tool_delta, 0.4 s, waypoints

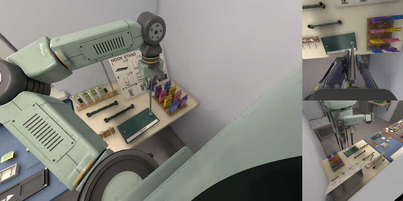R -2 339 346, 0 100 0, 88 0 47, 18. Base. Camera 591, 0 77 63, 100 0 0

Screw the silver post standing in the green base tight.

R501500499500500403500 B500500500
